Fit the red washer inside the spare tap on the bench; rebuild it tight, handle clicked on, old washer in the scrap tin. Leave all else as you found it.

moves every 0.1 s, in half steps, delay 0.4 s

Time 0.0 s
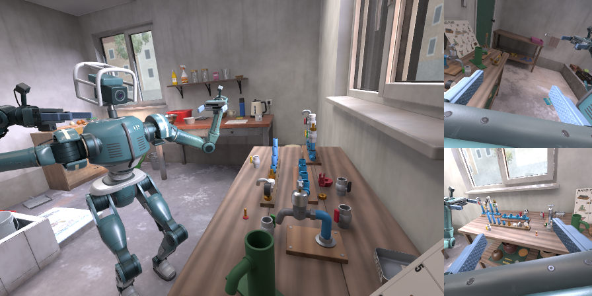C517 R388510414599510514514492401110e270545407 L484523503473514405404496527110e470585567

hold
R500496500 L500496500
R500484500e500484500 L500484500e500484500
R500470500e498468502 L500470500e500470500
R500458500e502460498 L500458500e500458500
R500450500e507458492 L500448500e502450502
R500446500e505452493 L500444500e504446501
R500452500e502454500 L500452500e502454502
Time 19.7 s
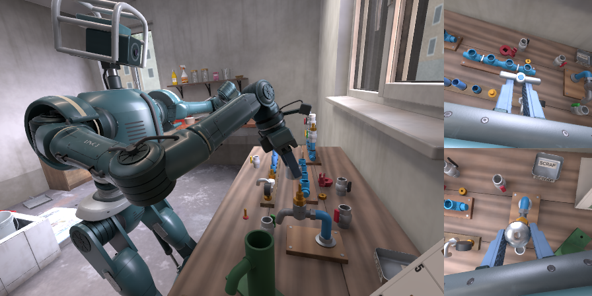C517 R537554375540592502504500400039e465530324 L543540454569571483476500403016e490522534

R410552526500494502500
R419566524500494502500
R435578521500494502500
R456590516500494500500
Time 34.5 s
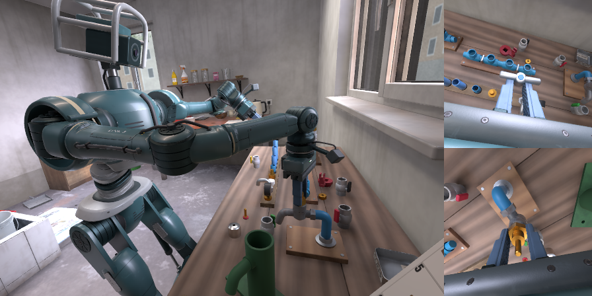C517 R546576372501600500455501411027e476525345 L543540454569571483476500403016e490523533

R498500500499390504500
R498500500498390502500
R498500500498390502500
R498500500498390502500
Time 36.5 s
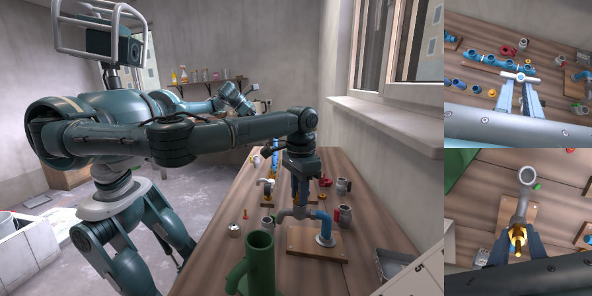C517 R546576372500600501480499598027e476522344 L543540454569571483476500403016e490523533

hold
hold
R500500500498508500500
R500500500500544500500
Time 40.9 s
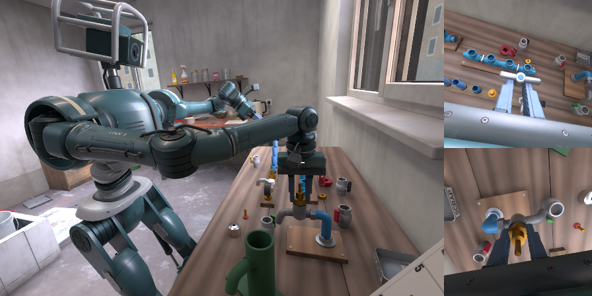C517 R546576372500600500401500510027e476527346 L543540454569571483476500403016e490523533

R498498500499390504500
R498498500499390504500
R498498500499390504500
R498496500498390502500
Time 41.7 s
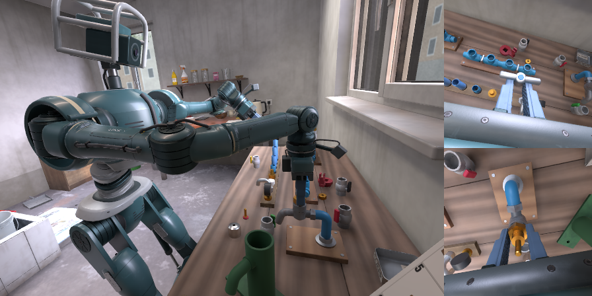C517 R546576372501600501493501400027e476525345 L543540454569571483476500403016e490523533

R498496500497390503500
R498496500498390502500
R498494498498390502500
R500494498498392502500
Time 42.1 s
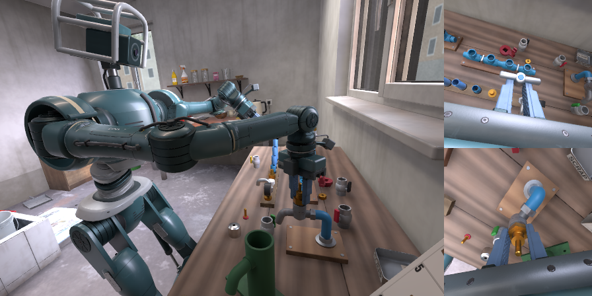C517 R546575372501600501567500426027e476524345 L543540454569571483476500403016e490523533

R500494498498392502500
R500494498498390502500
R500494498497390503500
R500494498497390503500
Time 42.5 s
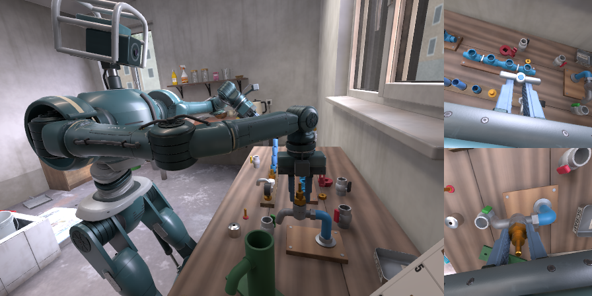C517 R546575372501600501600499498027e476523344 L543540454569571483476500403016e490523533

R500494498498390502500
R500494498498390502500
R500492500498390502500
R500492500498398502500
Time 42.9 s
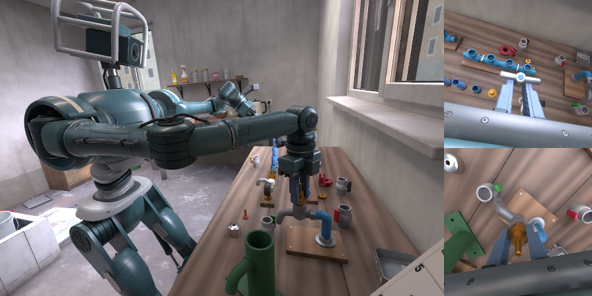C517 R546575372500600501571499570027e476522344 L543540454569571483476500403016e490523533

R500492500498436500500
R500492500498476500500
hold
hold
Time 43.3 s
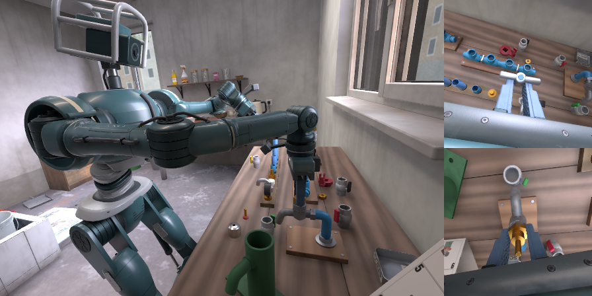C517 R546575372500600501499499600027e476521344 L543540454569571483476500403016e490523533

R500496500498500500513
R500500500498508500500
R500502500498544500500
R498504500498584500500
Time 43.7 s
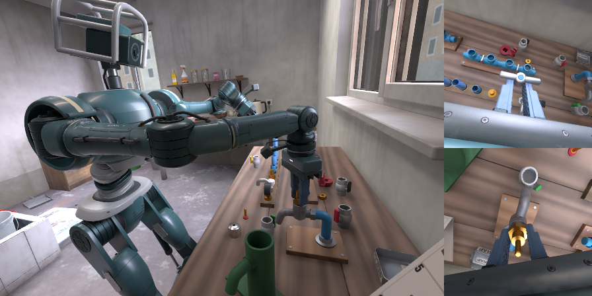C517 R546575372500600501480499598027e476521344 L543541454569571483476500403016e490523533

R498502500498606500500e501512506
R500502502500610500500
R500502500500610498500
R500500500500610498500
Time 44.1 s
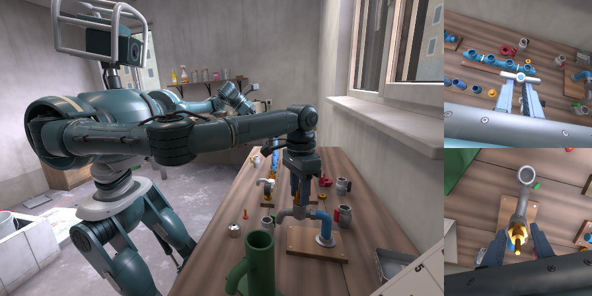C517 R546575372500600500501500600040e476521345 L543540454569571483476500403016e490523533

R500500500500610498500
R500500500500610498500
R500500500500610498500
R500500498500610500500
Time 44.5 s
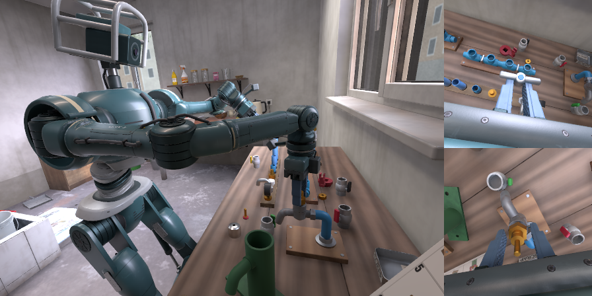C517 R546575372500600500573500569040e476523345 L543541454569571483476500403016e490522534

R502500498500610500500
R502500500500608498500
R500500502500608498500
R500500500500610498500
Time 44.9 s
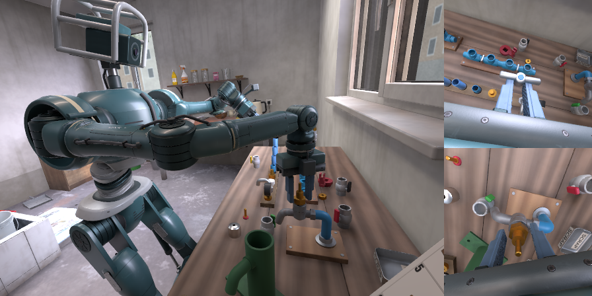C517 R546575372500600500600500495040e476523346 L543540454569571483476500403016e490522534

R500500500500610498500
R500500498500610498500
R500500498500610498500
R500500500500610498500
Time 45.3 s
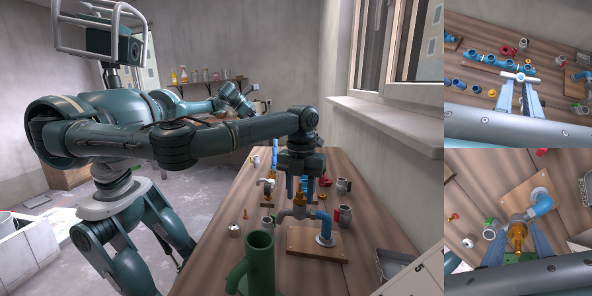C517 R546575372500600500566500425040e476524346 L543540454569571483476500403016e490522534

R500500500500610500500
R500500500500610500500
R500500500498610498500
R498500500498610498500
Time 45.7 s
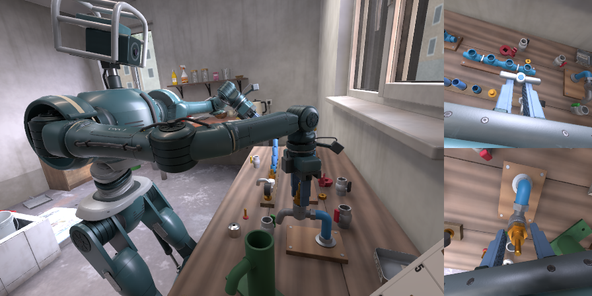C517 R546575372500600500491500400040e476525345 L543540454569571483476500403016e490522534

R498500500500610498500
R500500498500610498500
R500500500500610500500
R500500500500602500500
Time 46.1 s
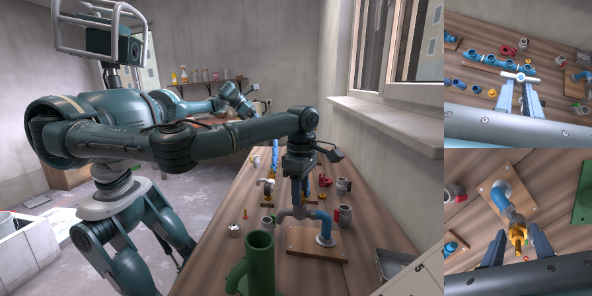C517 R546575372500600499422500438040e476525346 L543540454569571483476500403016e490522534

R500500500500564498500
R500500500500524498500
hold
R500500500
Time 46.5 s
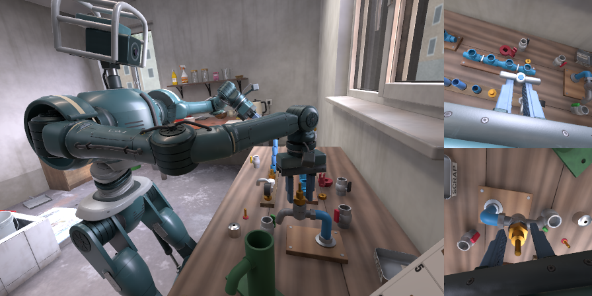C517 R546575372499600500401499513040e476526346 L543540454569571483476500403016e490522534

R500500500500500500460
hold
hold
hold
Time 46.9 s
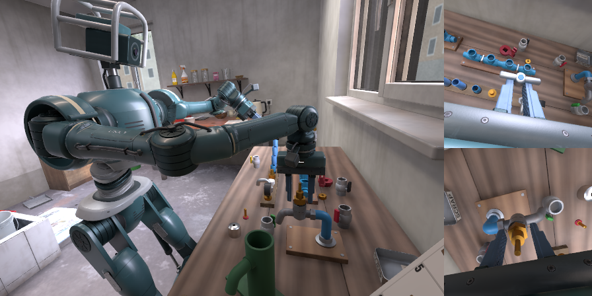C517 R546575372500600500405500532040e476526346 L543540454569571483476500403016e490522534

R498500500500492502500
R500500500500454502500
R500498500500414502500
R500498500500394502500
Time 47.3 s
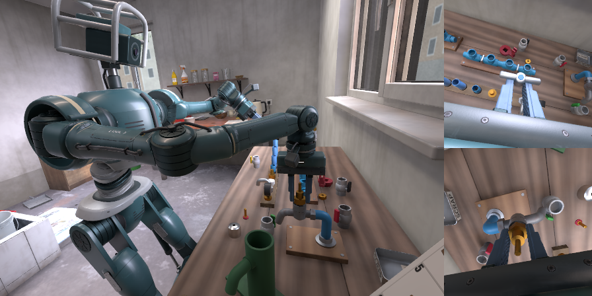C517 R546575372500600499405500532027e476526346 L543540454569571483476500403016e490522534

R500498500501392504500
R500498500501390504500
R500498500499390504500
R500498500499390504500e499500506
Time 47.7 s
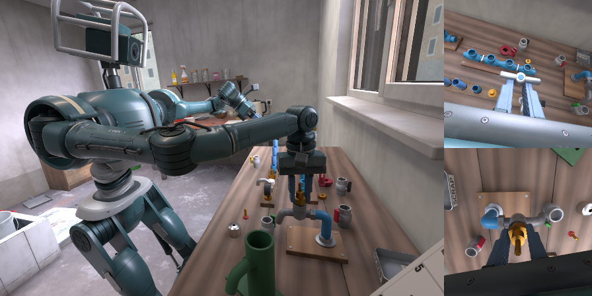C517 R546575372501600500400501491027e476526345 L543540454569571483476500403016e490522534

R500498500499390504500
R500498500498390502500
R500496500498390502500
R500496500498390502500
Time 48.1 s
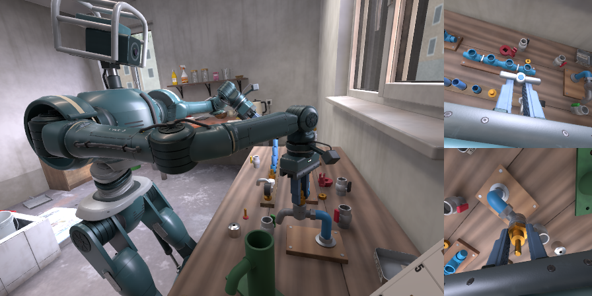C517 R546575372501600500446501416027e476525345 L543540454569571483476500403016e490522534

R500496500498390502500
R500496500498390502500
R500496500498390502500
R500496500498390502500
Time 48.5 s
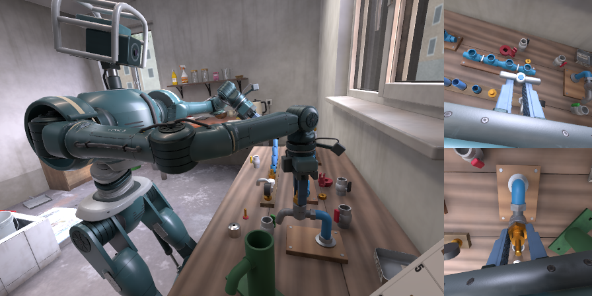C517 R546575372501600500523500403027e476524345 L543540454569571483476500403016e490523533

R500496500498390502500
R500494500498390502500
R500494500498390502500
R500494500498390502500
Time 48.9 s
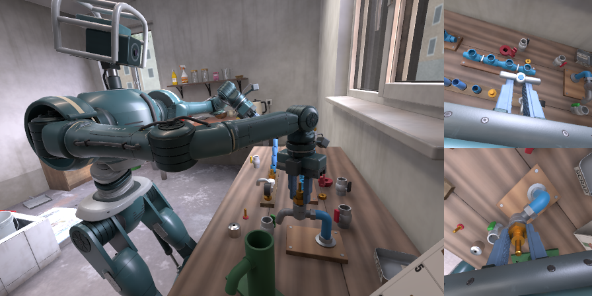C517 R546575372501600501581500441027e476523345 L543540454569571483476500403016e490523533

R500494500498390502500
R500494500498390502500
R500494500498390502500
R500494500498390502500
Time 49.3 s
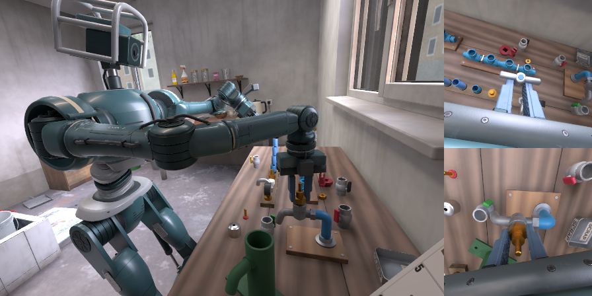C517 R546575372500600501598499518027e476523345 L543540454569571483476500403016e490523533

R500492500497390503500
R500492500497390503500
R500492500498398502500
R500492500498434500500
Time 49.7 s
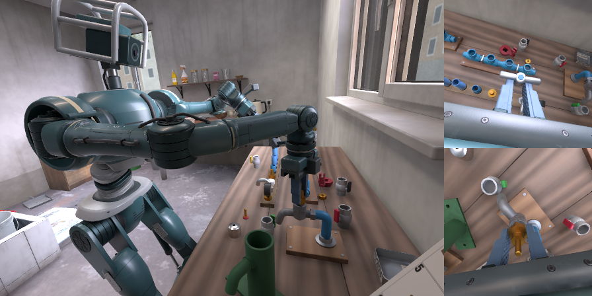C517 R546575372501600501547499588027e476522344 L543540454569571483476500403016e490523533

hold
R500492500498496500500
hold
hold
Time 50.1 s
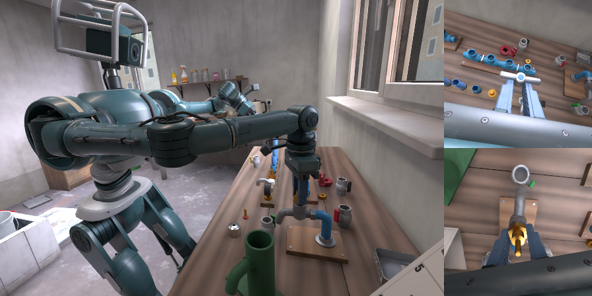C517 R546575372500600501484499599027e476521344 L543540454569571483476500403016e490523533

R500496500498500500513
R500498500498508500500
R498502500498544500500
R498506500498586500500
R498504500500606500500
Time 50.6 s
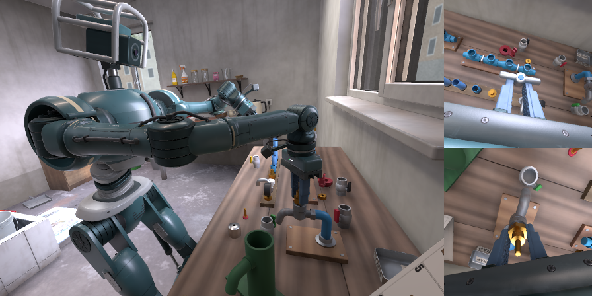C517 R546575372500600501479499598028e476521344 L543540454569571483476500403016e490523533

R500502500500608500500
R500500500500610498500e503512503
R500500500500610498500
R500500500500610498500
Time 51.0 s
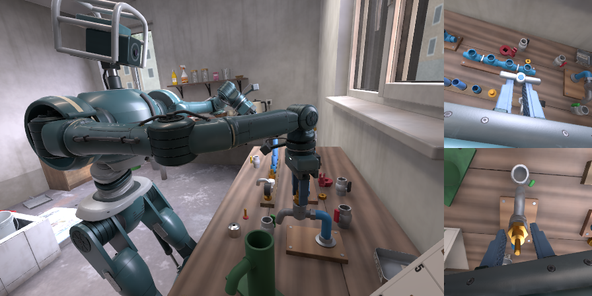C517 R546575372500600500521500598040e476521345 L543540454569571483476500403016e490523533

R502502498500610500500
R500502500500610500500
R500500500500610498500
R500498500500610498500
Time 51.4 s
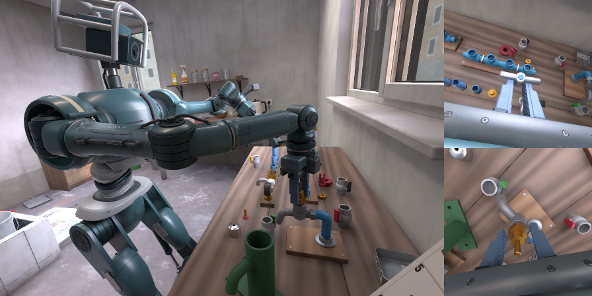C517 R546575372500600500585500553040e476523345 L543540454569571483476500403016e490522534

R500500500500610498500
R500500500500608498500
R500500500500608498500
R500500498500610500500
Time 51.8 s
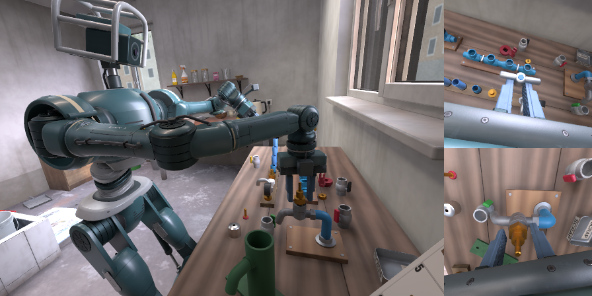C517 R546575372500600500597500475040e476524345 L543541454569571483476500403016e490522534

R500500500500610500500
R500500500500610498500
R500500500498610498500
R500500498500610498500
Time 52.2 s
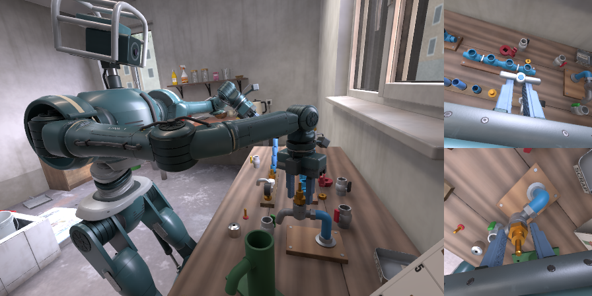C517 R546575372500600500541500409040e476524346 L543540454569571483476500403016e490522534

R500500500500610498500
R500500500500610498500
R500500500500610500500
R500500500500610500500
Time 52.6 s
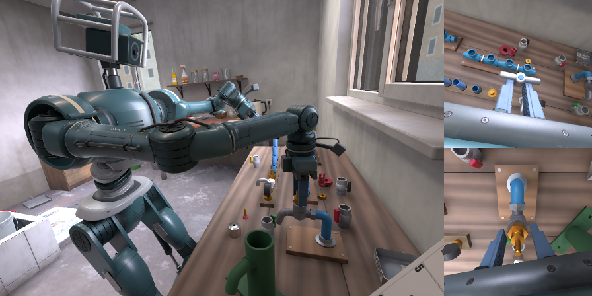C517 R546575372500600500472500404040e476525346 L543540454569571483476500403016e490522534

R498500500500610498500
R498500500500610498500
R500500500500602500500
R500500500500564500500
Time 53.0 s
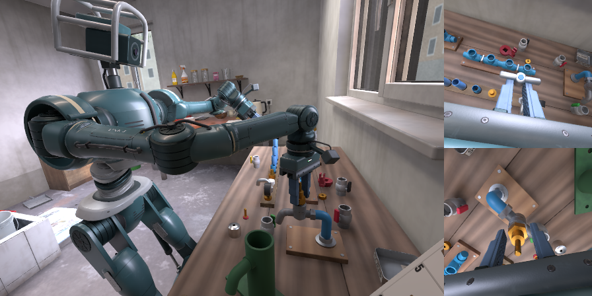C517 R546575372500600500411500454040e476525346 L543540454569571483476500403016e490522534

R500500500500524500500
hold
hold
R500498502500500500460
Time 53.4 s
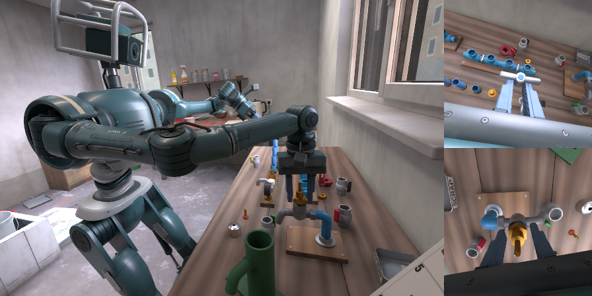C517 R546575372500600500404500527040e476526346 L543540454569571483476500403016e490522534

hold
R500500500
hold
hold
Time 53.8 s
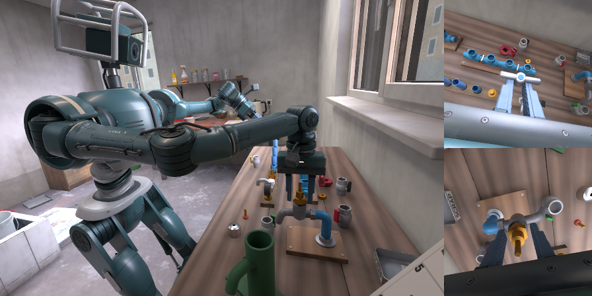C517 R546575372500600500405500531040e476526346 L543540454569571483476500403016e490522534

hold
R498500500500492500500
R498500500500460500500
R500500498500424502500
R500498498500406502500
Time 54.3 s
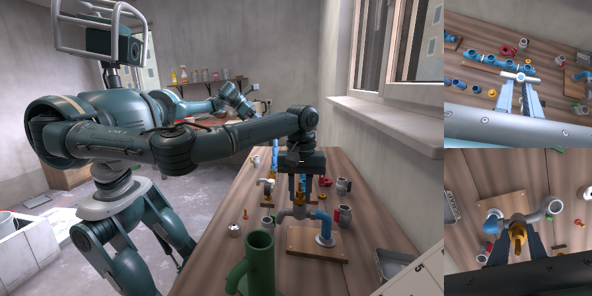C517 R546575372500600500405500532027e476526346 L543540454569571483476500403016e490522534

R500498498500402502500
R500498498500404502500
R500498498498404502500
R500498498498404502500
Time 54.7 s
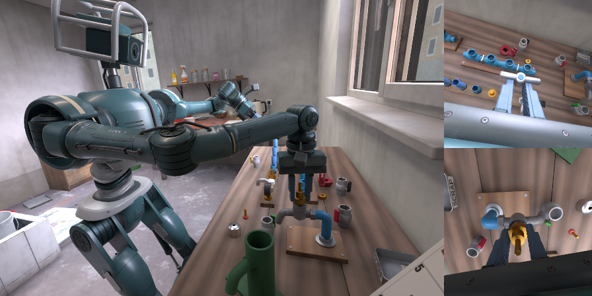C517 R546575372500600500400500495027e476525346 L543540454569571483476500403016e490522534

R500496500498404502500
R500496500498402502500
R500496500499402504500
R500494500499404504500
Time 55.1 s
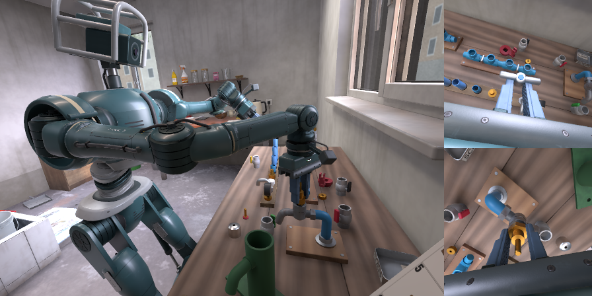C517 R546575372501600500428501431027e476525345 L543540454569571483476500403016e490522534

R500494500498404502500
R500494500498402502500e501500506
R500494500498408502500
R500494500498442502500
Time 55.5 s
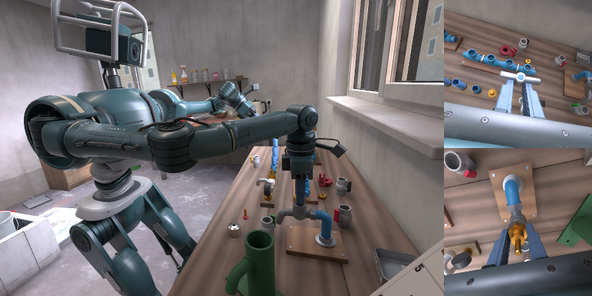C517 R546575372500600501499501400027e476524345 L543540454569571483476500403016e490522534

hold
hold
R500494500498500500500
hold
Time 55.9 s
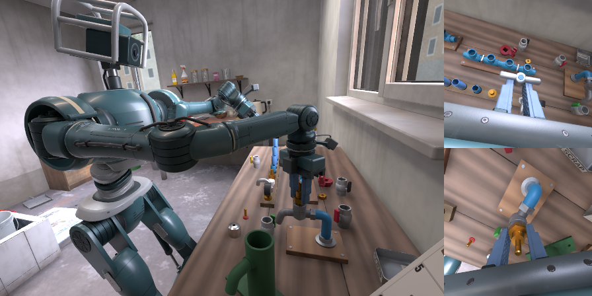C517 R546575372500600500554500416027e476524345 L543540454569571483476500403016e490523533

hold
R500494500498464500500
R500494500498424500500
R500494500498408502500
R500494500498408502500
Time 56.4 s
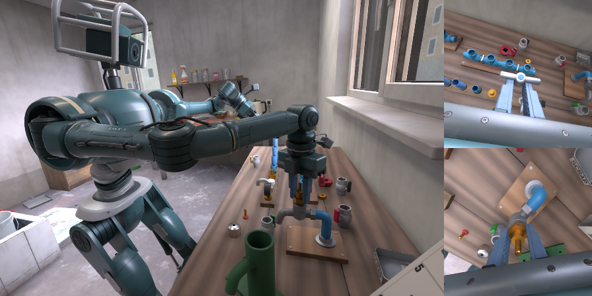C517 R546575372500600500557500418027e476524345 L543540454569571483476500403016e490523533

R500494500498408502500
R500494500500406502500
R500494500500406502500
R500494500500412502500
